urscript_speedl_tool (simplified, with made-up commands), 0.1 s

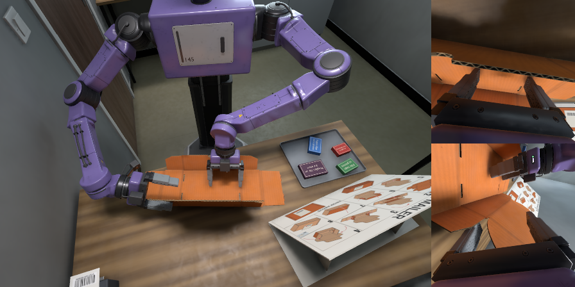R -168 629 255, 94 33 -6, 33 -86 38, 94. L -3 719 336, -2 90 -43, 100 0 -5, 94. Base. Camera 1579, -4 82 57, 100 5 0

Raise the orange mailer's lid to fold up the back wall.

right: speedl(in_tool([-0.041, -0.108, -0.183, 0.35, -0.22, 0.43]), a=5)
right: rq_move(0)
left: speedl(in_tool([-0.007, -0.009, 0.004, 0.00, 0.00, 0.00]), a=5)
left: rq_move(0)
set_base([0.000, 0.000, 0.00])
